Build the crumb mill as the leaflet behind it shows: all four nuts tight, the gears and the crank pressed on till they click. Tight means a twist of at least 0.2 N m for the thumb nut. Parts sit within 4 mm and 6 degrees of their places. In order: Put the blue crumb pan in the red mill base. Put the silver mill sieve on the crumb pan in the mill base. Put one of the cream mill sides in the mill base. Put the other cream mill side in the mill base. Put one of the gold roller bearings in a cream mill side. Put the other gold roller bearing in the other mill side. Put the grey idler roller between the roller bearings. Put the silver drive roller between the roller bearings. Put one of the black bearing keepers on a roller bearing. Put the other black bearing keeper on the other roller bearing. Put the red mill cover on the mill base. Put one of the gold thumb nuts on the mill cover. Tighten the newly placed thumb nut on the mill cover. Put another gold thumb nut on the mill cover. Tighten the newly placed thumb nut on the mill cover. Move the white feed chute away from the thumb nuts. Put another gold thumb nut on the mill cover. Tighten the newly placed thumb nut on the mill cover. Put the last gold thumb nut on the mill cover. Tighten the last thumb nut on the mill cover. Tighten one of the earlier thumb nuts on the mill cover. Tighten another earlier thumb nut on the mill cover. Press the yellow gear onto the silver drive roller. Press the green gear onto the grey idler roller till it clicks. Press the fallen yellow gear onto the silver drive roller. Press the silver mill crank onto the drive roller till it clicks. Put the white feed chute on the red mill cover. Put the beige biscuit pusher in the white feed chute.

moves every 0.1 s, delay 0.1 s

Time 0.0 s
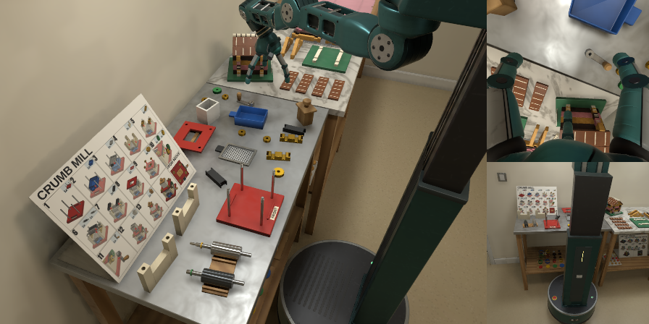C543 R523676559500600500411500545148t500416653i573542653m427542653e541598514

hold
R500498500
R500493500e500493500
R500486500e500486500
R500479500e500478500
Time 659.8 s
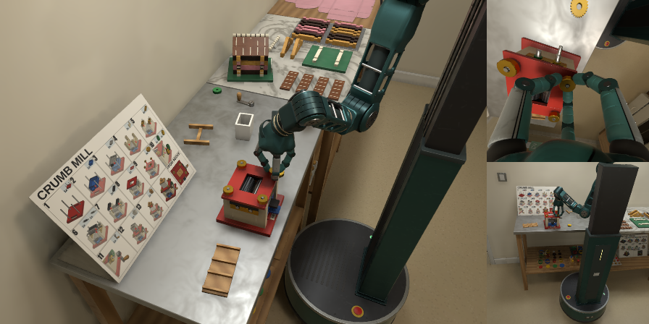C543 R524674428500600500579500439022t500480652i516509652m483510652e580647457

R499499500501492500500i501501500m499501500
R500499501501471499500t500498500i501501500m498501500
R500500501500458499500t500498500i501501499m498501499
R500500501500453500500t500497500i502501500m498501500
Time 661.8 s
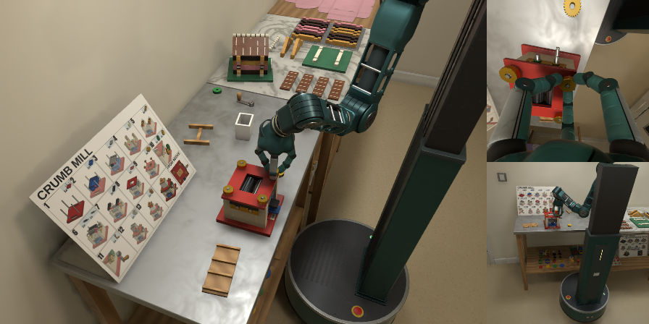C543 R523674428500600500585500447023t500480652i517510652m483510652e581647458

R500500500500455500500t500498500i501501500m498501500
R500500500500452500500t500501500i498499499m502499500
R500500500499452500500t500506498i492495497m507496497
R500500500499459500500t500510496i487492494m512493494
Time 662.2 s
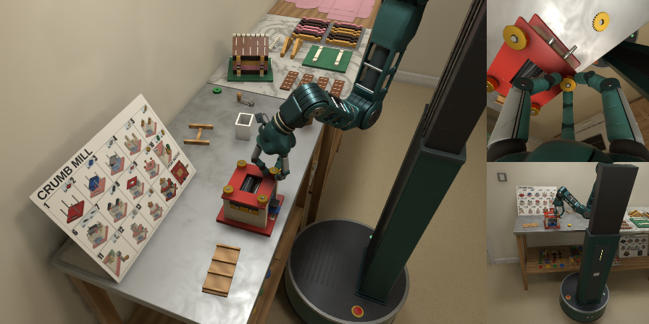C543 R524674428500600500598500522023t500480652i517510652m483510652e586649465

R499500501500492500500t500510496i486492493m513493494
R500500500500528500500m512493494
R500500500500545500500t500508496i489493494m511494494
R500500500500549500500t500507497i490494495m509495496
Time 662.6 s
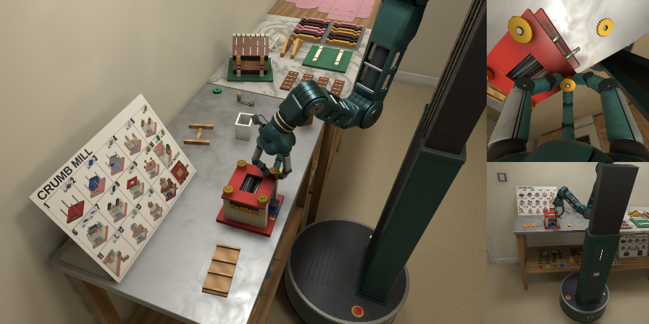C543 R524674428500600500600500492021t500481652i516509652m484509652e585648463

R500500500500550500500t500508497i489493494m510494495
R500500500500545500500t500507497i491495495m508495496
R499500500501526500500t500502499i497498499m503498499
R500500500501504500500t500499500i501500500m499500500
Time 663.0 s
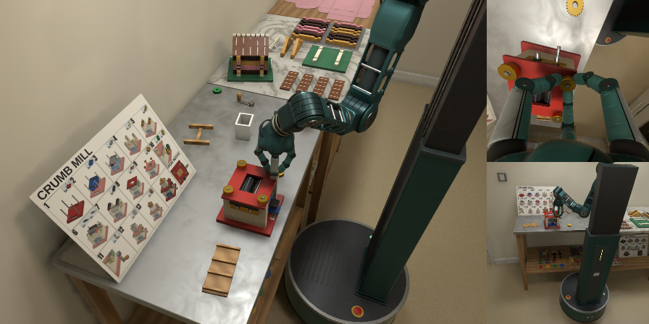C543 R523674428500600500578500437022t500481652i517510652m484509652e580647457

R500500500500481500500t500498500i501500500
R500500500500463500500t500498500i501501500m498501500
R500500501500455500500t500498500i502501500m498501500
R500500501500453500500t500502501i499500500
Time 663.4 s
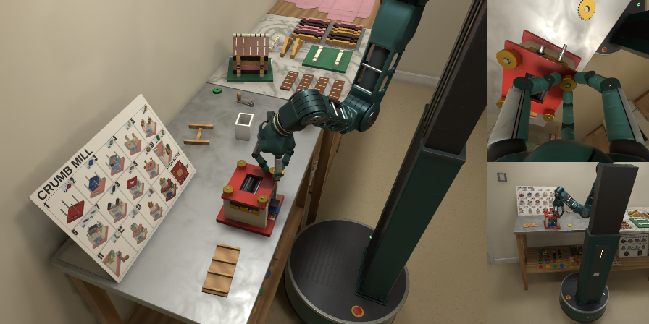C543 R523674428501600500599500487027t500478652i519511652m481511652e584648461

R500500500500452500500t500504501
R500500500500458500500i499500500
R500500500499492501500t500502499i498499499m501499500
R500500500499529500500t500505497i492496497m507496498
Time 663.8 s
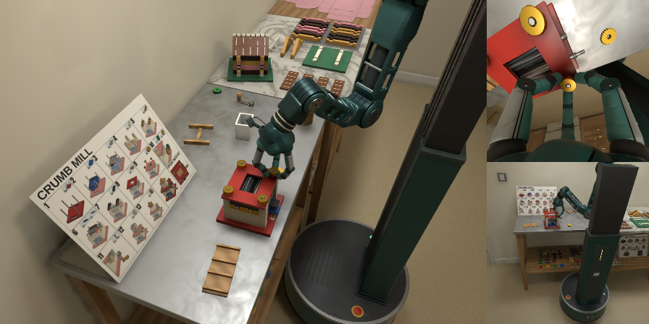C543 R523674428500600500598500518025t500480653i518510652m481511652e587649466

R501500500500545500500t500509495i488493494m512493495
R500500500500548500500t500511495i487492494m512493494
R500499500500549500500i488493494
R500499500501546500500t500507497i491495496m508495496
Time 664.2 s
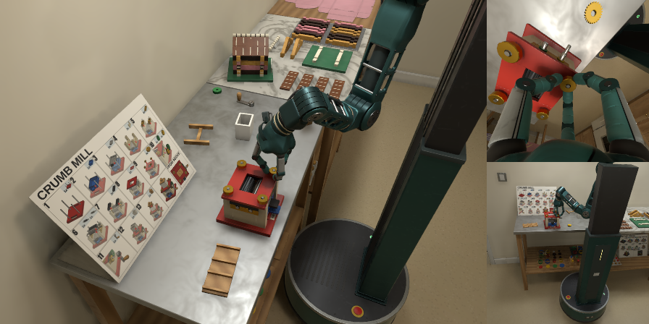C543 R523674428500600499590500456021t500481652i516510652m483510652e582648459

R500499500501527500500t500502499i497498499m503498499
R500499499500503500500t500499500i501500500m499500500
R500499500500480500500t500499500i501501500m499501500
R500500500500464500500t500498500i501501500m498501500
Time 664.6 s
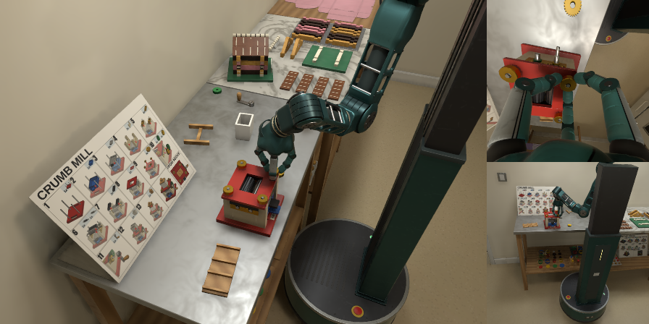C543 R523674428500600500585500447025t500480652i518511652m482510652e581647458

R500500500500455500500t500498500i502501500m498501500
R500500500500452500500t500503500i499500500m501499501
R500500501500452500500t500505500i499500500m503498501
R500500501499459500500
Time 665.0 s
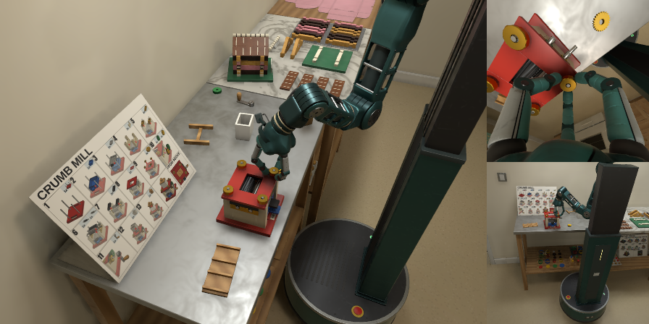C543 R523674428501600501599499514025t500480653i519511652m482510653e586649465

R500500500499492501500t500501500m501499500
R501500500500528500500t500504498i494497498m507496497
R501500500500545500500t500508496i489494495m512493494
R500500500500549500500t500512494i486492493m514492492
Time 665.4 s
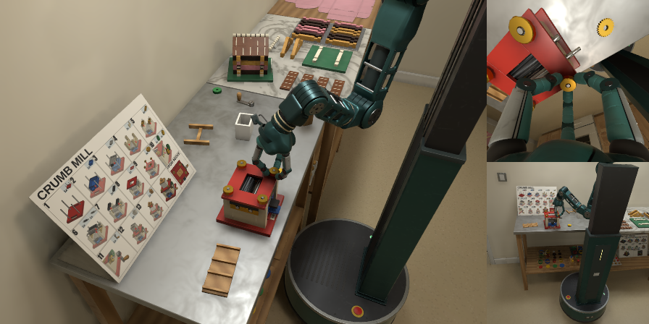C543 R523674428500600500599500483022t500481653i517510652m484509653e585649463

R500500500500549500500
R500499500501545500500t500509496i491495496m510494495
R500499500501527500500t500503499i497498499m503498499
R500499500500504500500t500499500i501500500m499500500
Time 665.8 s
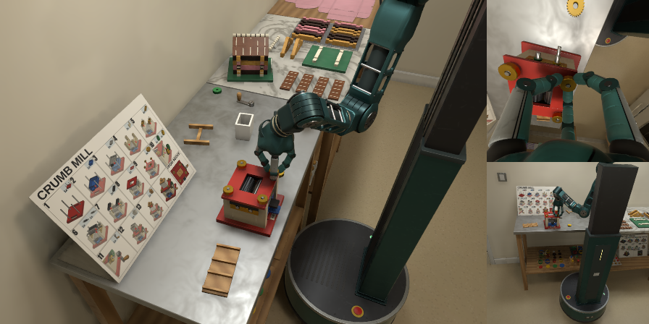C543 R523674428500600500577500437022t500481652i517510652m484509652e580646457

R500499500500480500500t500498500i501501500m499501500
R500500500500463500500t500498500i501501500m498501500
R500500500500455500500t500498500i502501500m498501500
R500500501500452500500t500504500i499500500m503498500
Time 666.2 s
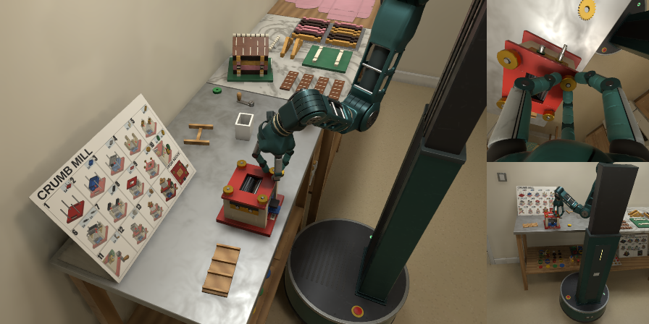C543 R523674427500600500597500478027t500479653i519511652m482511653e584648461

R500500501500452500500t500506500i499500500m505497500
R500500500499459500500i499500500
R501500500499492500500t500503498i496498498m505497497
R501501501500528500500t500506496i491495496m510494494
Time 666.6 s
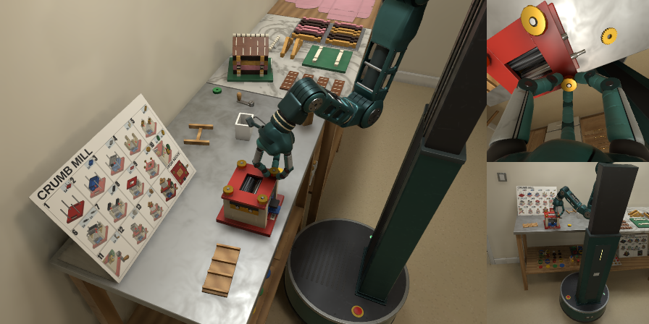C543 R523674427500600500598500518023t500481653i518511652m483510653e587649465

R501501501500545500500t500510494i486492493m515492491
R500500501500549500500t500510495i489494495m513493493
R500499501500549500500t500511495i488493494m513492492
R501499500501545500500t500508497i491495496m510494495
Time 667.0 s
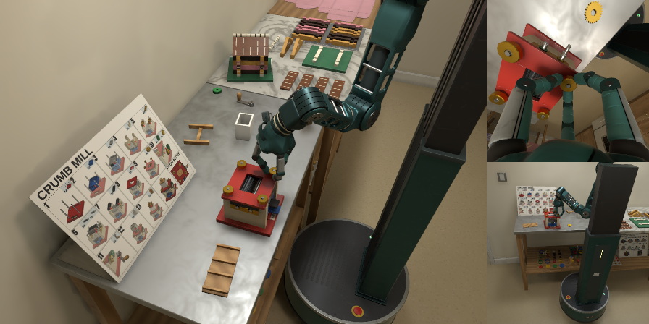C543 R523674428500600499590500456021t500482652i517510652m484509652e582647459

R501499500501526500500t500502499i497498499m504498499
R501499500500504500500t500499500i501500500m499500500
R501499500500481500500t500499500i501501500
R501500500500463500500t500498500i501501500m498501500
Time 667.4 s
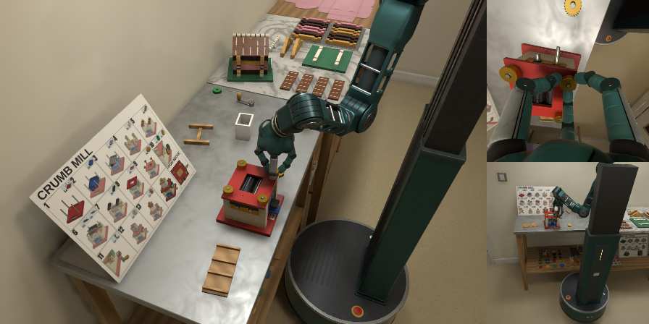C543 R523674428500600500584500446025t500480653i518511652m483510653e581647458

R500500500500455500500t500498500i502501500m498501500
R500500500500452500500t500501500i499499501m501500500
R500500501500451500500t500501500i497498501
R499500501499458500500i496498500m501500500
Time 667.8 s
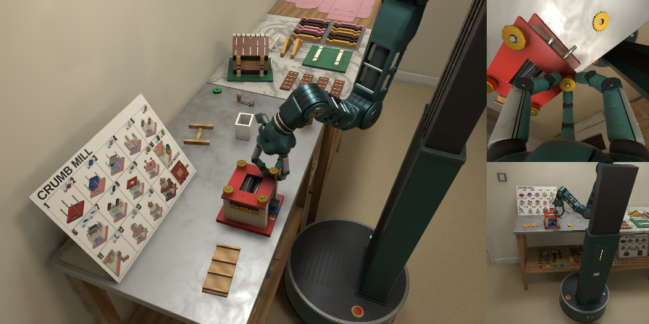C543 R523674428500600501597499522025t500479653i518510653m482510653e586649465

R499499500499493501500i495497500
R500500500500529501500t500504499i495497498m505497498
R500500499500545500500t500508497i491495495m511494495
R500500499500549500500t500512495i486492492m515491492
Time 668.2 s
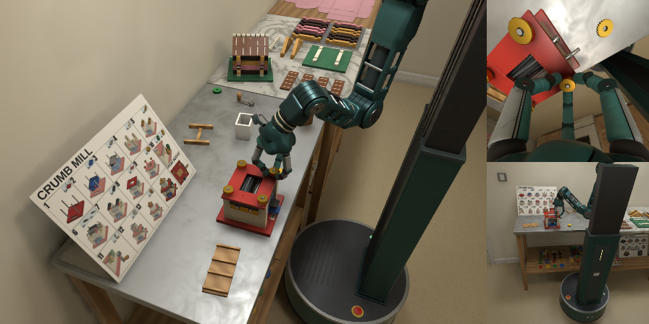C543 R524674428500600500600500492022t500480653i516509653m483510653e585649463

R499500499500550500500
R499499499500546500500
R499499499500529500500
R499499499501511500500
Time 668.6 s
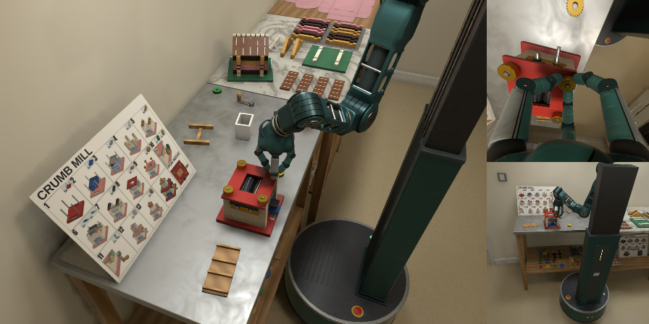C543 R524674428500600500576500435021t500481652i516509652m484509652e580647457

hold
hold
R499499500500498500500t500508497i490494495m510494496
R499499500500493500500t500503499i497498499m503498499
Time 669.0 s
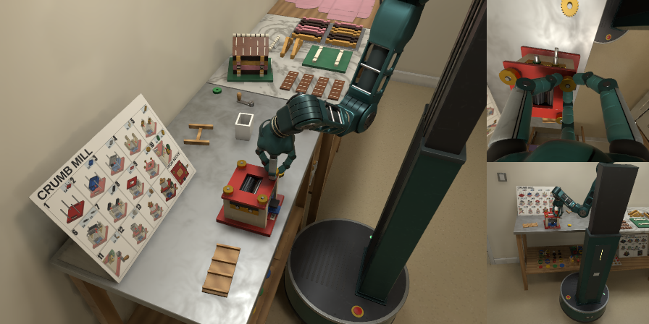C543 R524674428500600500577500436021t500481652i516509652m483510652e580646456

R499499500500479500500t500499500i501500500m499500500
R500500500499464500500t500499500
R500500500499455500500t500498499i501501499m499501499
R500500501500452500500t500502499i496498498m503499499
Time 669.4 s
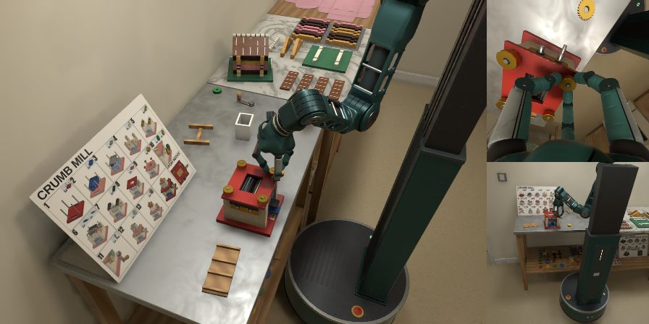C543 R523674428501600500598499478026t500479653i518511653m482510652e584648462

R500500501500452500500t500507498i491495496m508495497
R500500500499459501500t500511496i486492494m513492494
R500500500499492501500t500511495i485492493m514492493
R500500501500528500500
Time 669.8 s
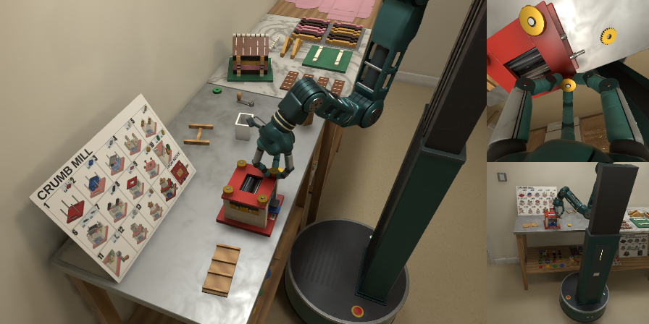C543 R523674428500600500598500519021t500481652i516509652m484510652e587649466

R500500500500546500500
R500500500500549500500t500510496
R500500500500549500500
R500500500501545500500t500508497i490494495m510494495
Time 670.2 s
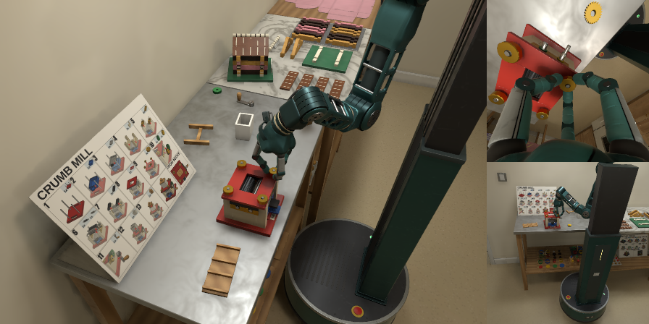C543 R524674428500600499590500456021t500481652i516509652m484509652e582648460

R499500500501527500500t500503499i496498499m504498499
R499500500500504500500t500499500i501500500m499500500
R500500500500481500500t500499500i501500500
R500500500500463499500t500498499i501501499m498501499
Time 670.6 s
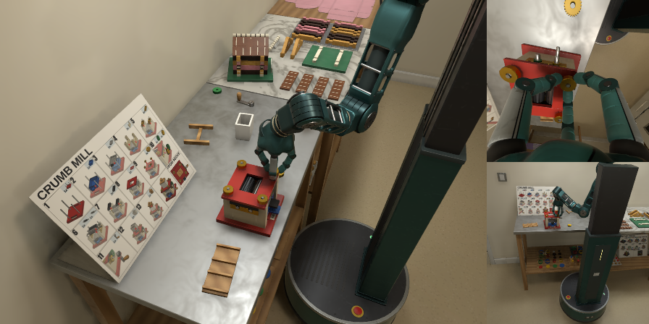C543 R523674428500600500584500446024t500480652i518510653m482510652e581647458

R500500500500455499500t500498499i501501499
R500500500500452500500t500501500i497498499m502499500
R500500501500451501500t500506499i492495497m508496498
R500500501499458501500t500510497i487492495m512493495
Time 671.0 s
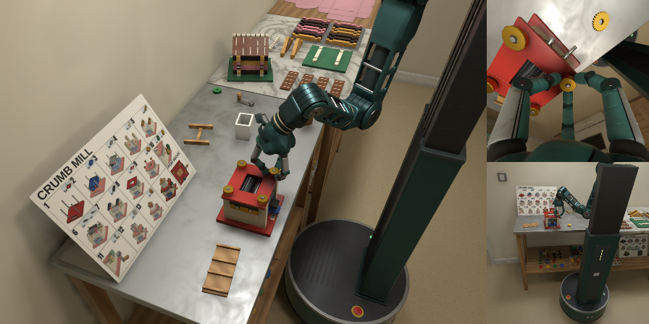C543 R523674428501600501599499514024t500480652i517510652m483510652e586649465

R500500500499493501500t500511496i486492493m514492493
R500500500500529500500
R499500500500545500500
R500500500500549500500
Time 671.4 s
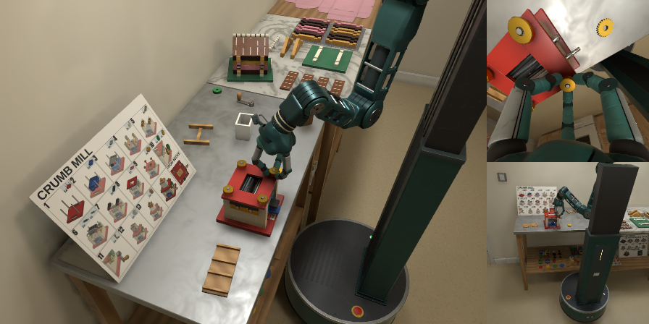C543 R523674428500600500600500492021t500481652i516509652m483510652e585649463

R500500500500549500500
R499500500500545500500t500507497i490495495m510494495
R499499500501526500500t500502499i497498499m503498499
R499499500501504500500t500499500i501500500m499500500
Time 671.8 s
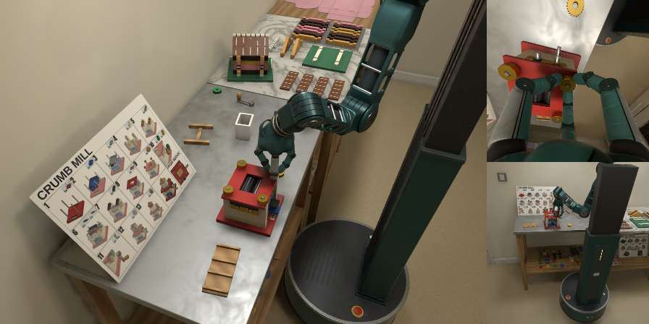C543 R523674428500600500578500437022t500481652i517510652m483510652e580647457

R500500500500481499500t500499500m499501500
R500500501500464499500t500498500i501500500m498501500
R500500501500455500500t500498500i501501500m498501500
R500500500500452500500t500502500i499500500m502499500
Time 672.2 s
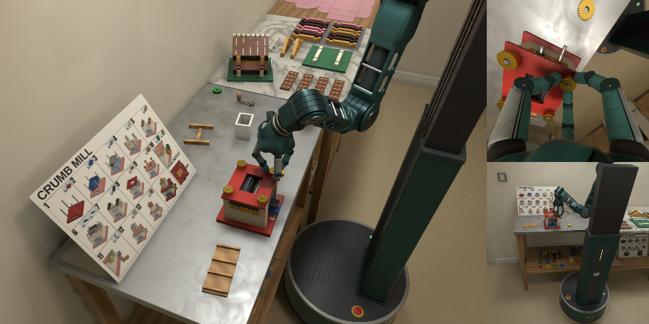C543 R523674428501600500597500478027t500478652i519511653m481511652e584648461

R500500500500451500500t500504500m504498500
R500500500499458501500t500504500i499500500
R500500500499492501500t500501499i498499499m502499499
R501501501500529500500t500504497i492495496m507496496
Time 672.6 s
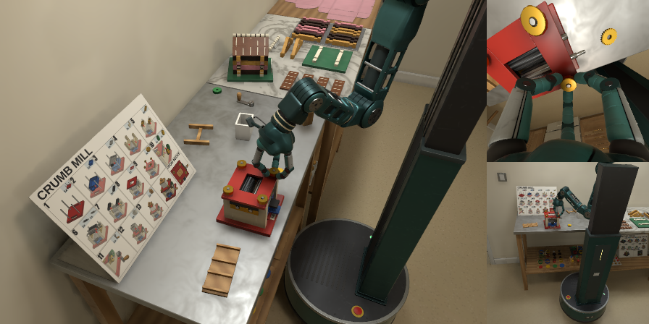C543 R523674428500600500598500519024t500480652i518510652m483510653e587649466

R501500501500546500500t500508496i487493494m512493493
R500500500500549500500t500510496i487493494m513492493
R499500500500549500500t500510496
R500499500500545500500t500507497i491495496m510494495
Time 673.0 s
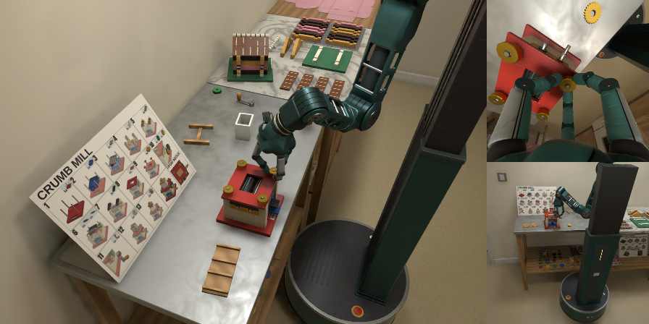C543 R523674428500600500590500456021t500481652i516509652m484509652e582647459

R500499500500527500500t500502499i497498499m503498499
R500499500501504500500t500499500i501500500m499500500
R500499500501480500500t500498500m499501500
R500500500500463500500t500498500i501501500m498501500
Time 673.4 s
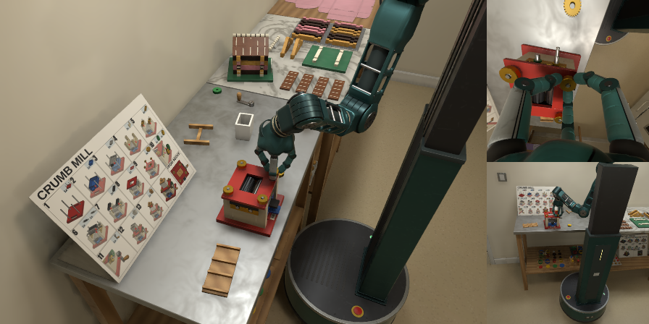C543 R523674428500600501585500447025t500479652i518510652m482510652e581647458

R500500501500455500500t500498500i502501500m498501500
R500500501500452500500t500502500i501500500m502499500
R500500500499452500500t500504500m504498500
R500500500499458500500
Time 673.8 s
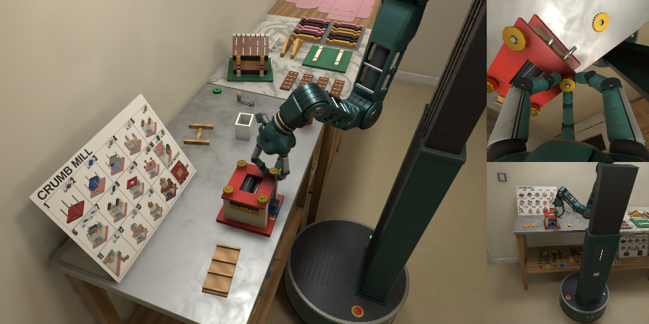C543 R523674428500600500599500514026t500480652i519511652m482510653e586649465

R500500500500492500500t500501500i498499500m502499499
R500500501500529500500t500504498i492496497m507496496
R500500501500546500500t500508496i488493494m513493493
R500500500500549500500t500510495i488493493m514492492
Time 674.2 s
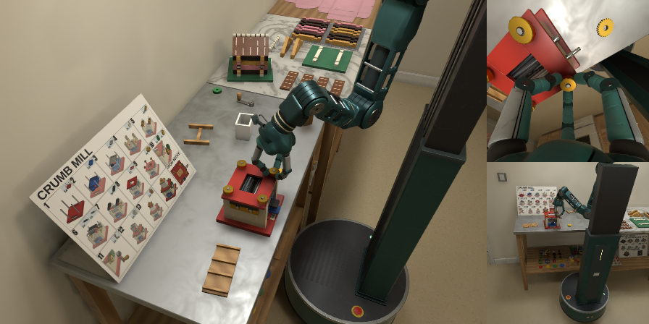C543 R523674428500600500600500491022t500481652i517510652m483510652e585649463

R500500500500549500500i489494494m513492493
R500499500500545500500
R500499500500528500500t500508496
R500499500501510500500
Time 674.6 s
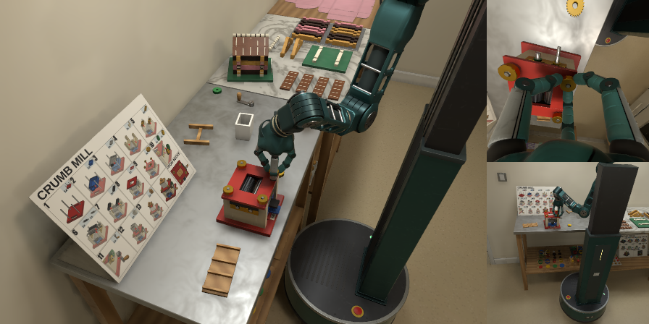C543 R523674428500600500577500436022t500481651i517510651m484509652e580647457

Rt500507497i491495496m510494495
Rt500505498i493496497m508495496
Rt500504498i495497498m506496497
R500499501500498500500t500501499i498499499m502499499
R500500501500493500500t500499500i500500499m499500500
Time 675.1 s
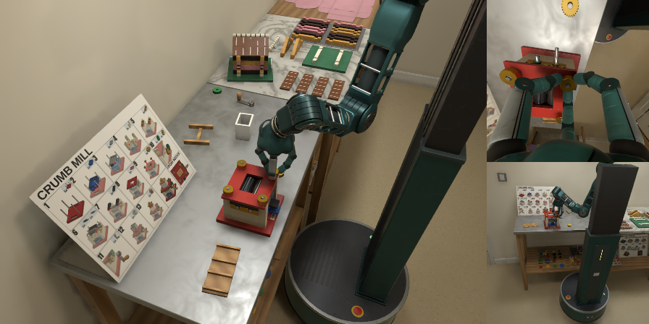C543 R523674428500600501576500435023t500481652i517510652m483510652e580646456

R500500501500479500500t500499500i501500500
R501500501499464500500t500498500i501501500m499501500
R500500501499455500500t500497500i502501500m498501500
R500500501500452500500t500501501i502501501m499500500
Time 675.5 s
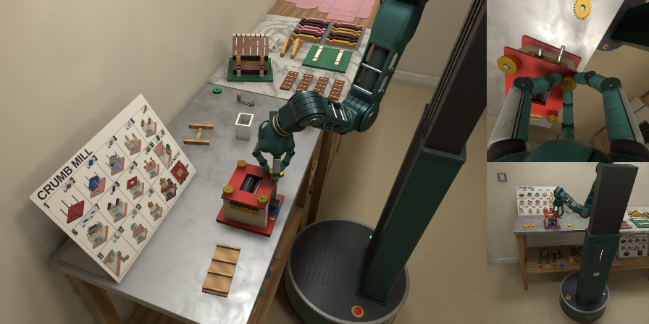C543 R523674428500600500595500469026t500479652i519511652m481511652e584648462

R500500500500451500500t500503501
R500500500499458500500i501501501
R500500500499493501500t500501500i499500500
R501500500500529500500t500504498i494497498m506497498
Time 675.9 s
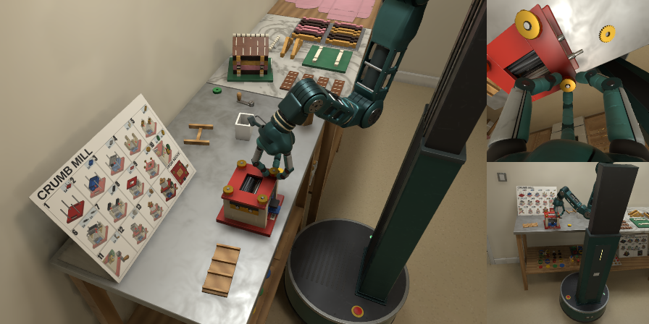C543 R523674428500600500596500529028t500480653i520512653m480511652e587649466

R501500500500545500500t500508496i489494495m511494495
R500500500500549500500t500511495i487492493m514492493
R500500500500549500500i490494495m512493494
R500499500501545500500t500508497i493496497m509495496
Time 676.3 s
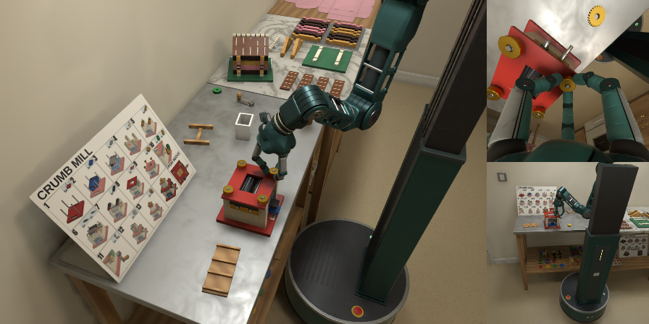C543 R524674428500600500593500464021t500481652i516509651m483510651e583648460

R500499500501526500500t500502499i498499499m503498499
R500499500500504500500t500499500i501500500m499500500
R500500500500480500500t500498500i501501500m499501500
R500500501500463500500t500498500i501501500m498501500
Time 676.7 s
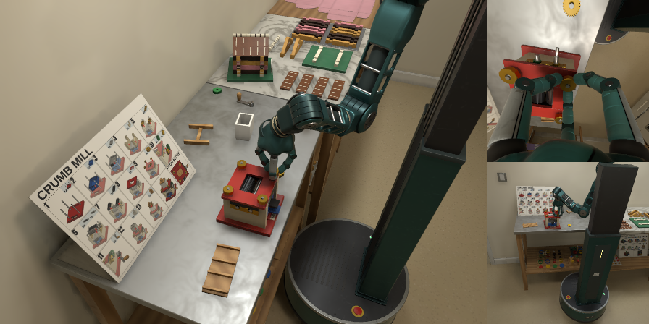C543 R523674428500600500581500441024t500480652i518510651m482510652e581647458

R500500501500455500500t500498500i502501500m498501500
R500500500500452500500t500502500i502501501m499501501
R500500500500452500500t500504500i502501501
R500500500499459500500t500504500i502501501
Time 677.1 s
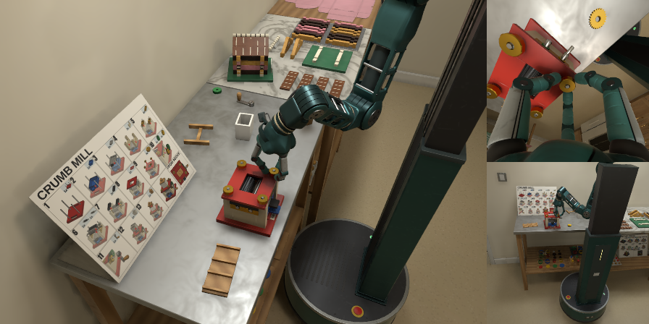C543 R524674428500600501600500505028t500479652i519511652m480511652e586649465

R500500500499492500500t500502499i498499499m503498499
R500500501500528500500t500505497i492495497m508495496
R501500500500546500500t500509495i487493494m513493493
R501500500500549501500i489494495m512493494
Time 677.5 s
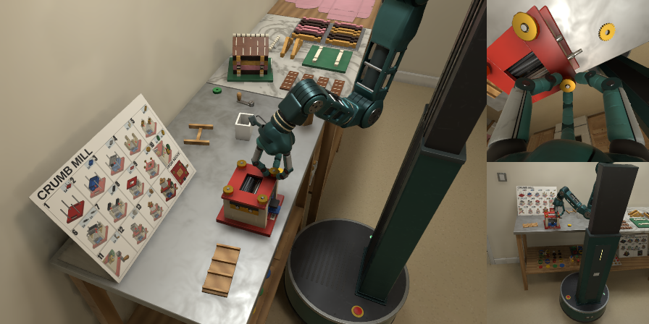C543 R523674428501600500600499501023t500481652i517510651m482510652e585649463

R500499500500549500500t500510496
R500499500500545500500t500508497i493496497m509495496
R500499500501526500500t500502499i498499499m503498499
R500499500501504500500t500499500i501500500m499500500
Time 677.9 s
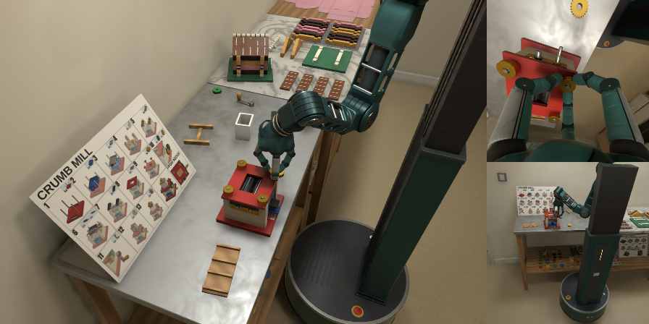C543 R524674428500600500579500438022t500481652i516509651m482510651e580647457

R500499500500481500500t500498500i501501500
R500499500500464500500t500498500i501501500m498501500
R500500500500455500500t500498500i501501500
R500500500500452500500t500502501i500500502m501499501
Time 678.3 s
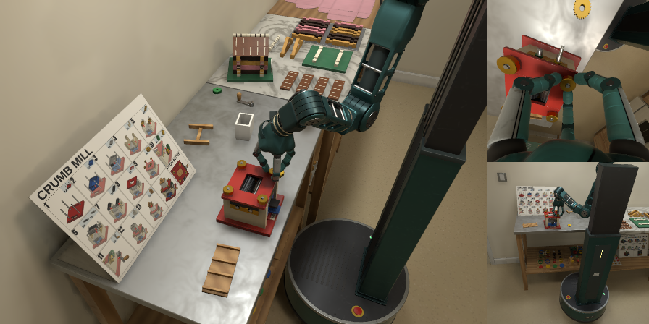C543 R524674428500600500595500469026t500479652i518510651m481511652e584648462

R500500501500451500500t500504501i498499502m503498501
R499500501500458500500t500504500i497499501
R500500500499492500500t500500499i495497500m502499500
R501500500499529500500t500504498i496498498m505497498
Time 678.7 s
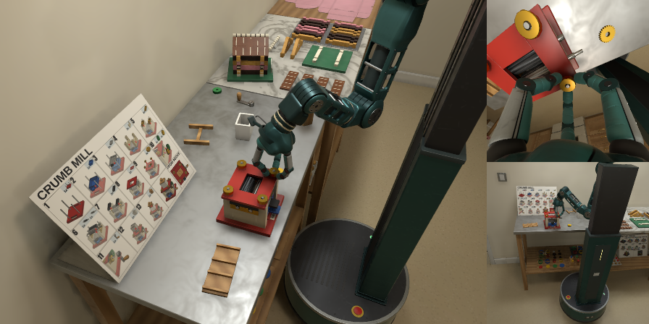C543 R523674428500600501596500530024t500480653i517510653m481511653e587649466

R501500500500546500500t500508497i492495496m510494495
R500500500500549500500t500513495i488493492m514492492
R499500500501549500500t500513495i488493493m514491492
R499500500501545500500t500509496i491495495m511494495
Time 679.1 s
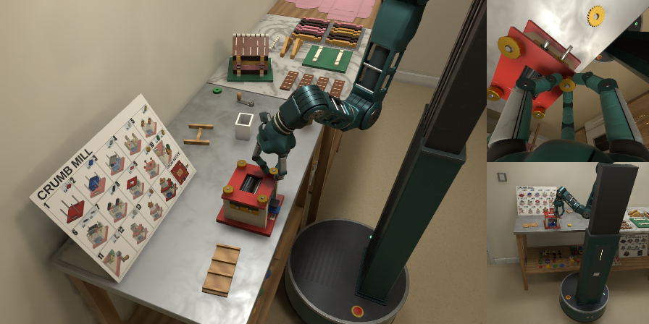C543 R524674428500600500593499464021t500481652i515509652m483510652e582648459

R500499500500526501500t500502499i497498499m503498499
R500499500500503500500t500498500i500500501m499500500
R499500500500480499500t500498500i501501500m499501500
R499500500500464500500t500498500i501501500m498501500
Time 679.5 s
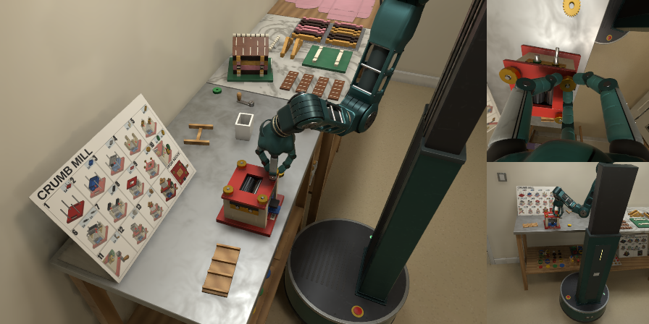C543 R524674428500600500581500442024t500480653i517510653m482510653e581647458

R500500500500455500500t500497500i502501499m498501500
R500500501500452500500t500503500i499499500m503498500
R500500501500452500500t500505500m505497500
R500500500499459501500i499500500
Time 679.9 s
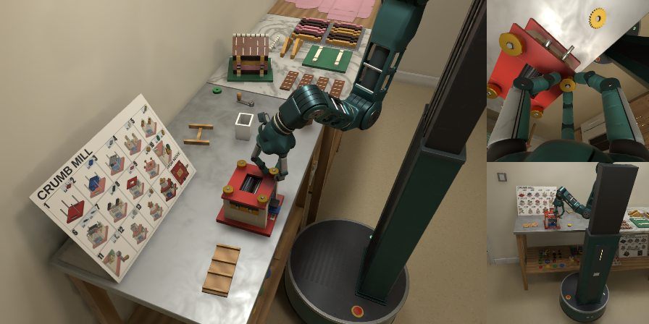C543 R523674428501600501600499505026t500480653i518510653m481511653e586649465

R500500500499492501500t500502499i497498499m504498498
R501500501500528500500t500506497i491495496m509495495
R501500501500545499500t500510495i487492493m514492492
R500500500500549500500t500511495i487492493m515492492
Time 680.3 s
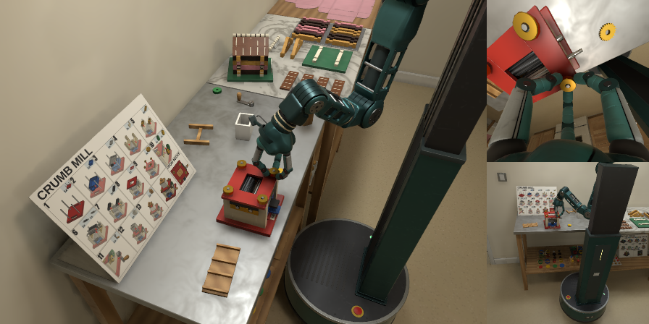C543 R523674428500600500600500501022t500481653i516509652m483510653e585649463

R500499500500549500500
R500499500500545500500
R500499500501528500500
R500499500501510500500t500510495
